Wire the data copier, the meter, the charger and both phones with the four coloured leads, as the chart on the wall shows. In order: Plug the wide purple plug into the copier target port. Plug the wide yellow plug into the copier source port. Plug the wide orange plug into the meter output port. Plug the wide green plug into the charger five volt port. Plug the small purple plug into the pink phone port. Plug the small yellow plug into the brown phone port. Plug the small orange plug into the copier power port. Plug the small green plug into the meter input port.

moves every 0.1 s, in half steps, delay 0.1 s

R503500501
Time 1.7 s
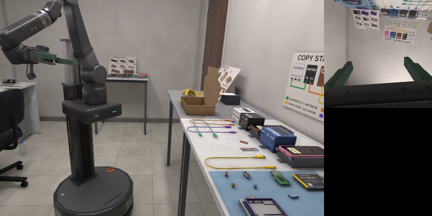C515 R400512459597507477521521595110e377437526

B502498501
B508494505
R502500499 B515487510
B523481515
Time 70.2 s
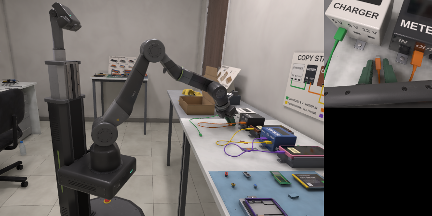C515 R598593512552581526546500411021e487500489

hold
R498496498500500500479
hold
hold
R496498500
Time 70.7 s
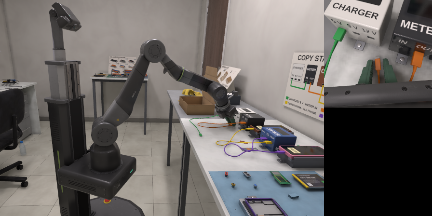C515 R598592512552581526546500411021e487500489

hold
hold
hold
hold
R496470498
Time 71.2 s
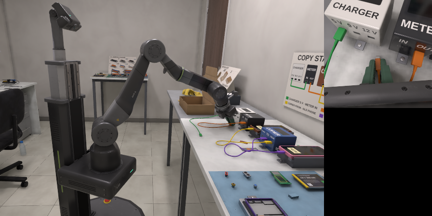C515 R598592512552581526546500411011e487500489

R492442496
R491424486500502500500
R493424472500506500500
R498442440502512500500
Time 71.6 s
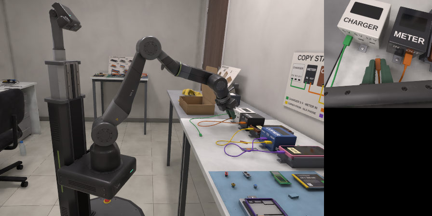C515 R597578509552582525544500410011e480496487

R506464410502518500500
R508484394500522500500
R509494390498524500500
R509500390498524500500
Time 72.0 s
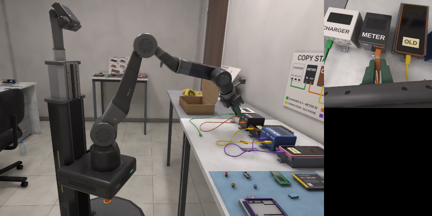C515 R599574484556581516528500404011e479494481

R509500390500522498500
R509500390500522498500
R510502394500522500500
R513516416500518500500
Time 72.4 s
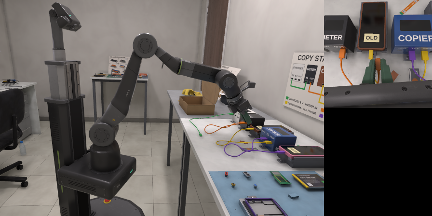C515 R601574464558581508514501401011e481495474

R516530443498514500500
R517538469
R516538491
R508524498
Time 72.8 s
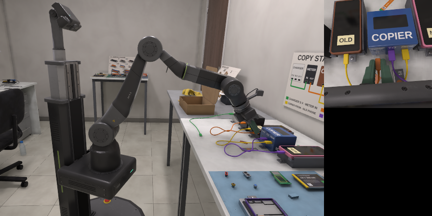C515 R605583456558581504507500400011e487499472

hold
hold
hold
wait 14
R506498500500500502500
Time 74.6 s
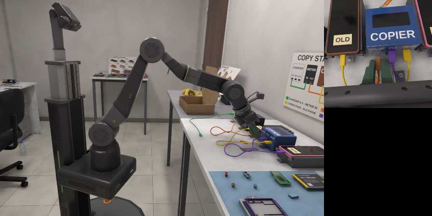C515 R605583456558581504508500400011e488499472

R514498503
R518500503500500502500
R516500501
R518502501
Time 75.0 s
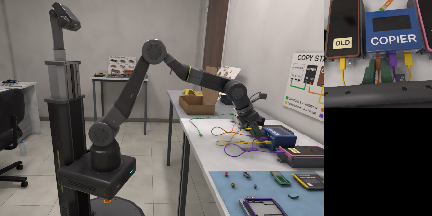C515 R608583456556583504507500400011e491501472

R522504501
R522504501
R514504501
R504500500
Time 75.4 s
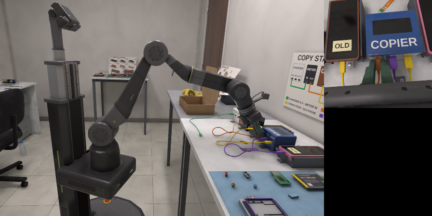C515 R609583456555583504507500400011e492502472

R496498500
R494496500
hold
hold
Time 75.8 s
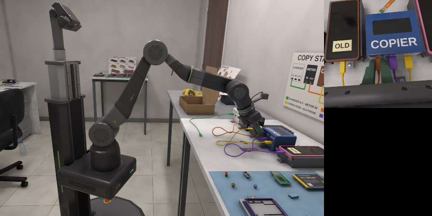C515 R609583456557582504507500400011e491501472

R496496500500500500510
hold
hold
hold
hold
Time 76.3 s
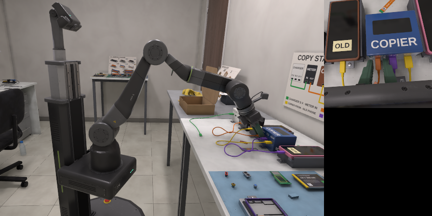C515 R609583456557582504507500400021e491501472

hold
R492488500
R482466499
R464452505500512500500
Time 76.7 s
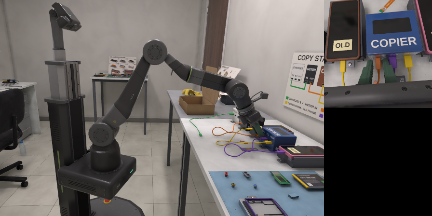C515 R608581456557582504507500400021e488499472

R447454512502528500500
R437470519502542500500
R437488521500550500500
R439500525500552502500
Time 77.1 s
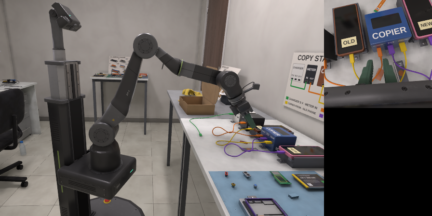C515 R596573459556582491484501401021e476493477

R439504525502552502500
R437504525502554502500
R437502525502554500500
R435502527502554500500
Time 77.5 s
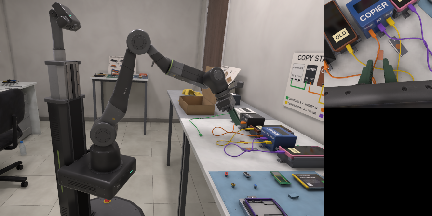C515 R581574466546583469442501418021e470491481

R435502527502554502500
R435504527502554502500
R435504527502552502500
R433504529504552502500
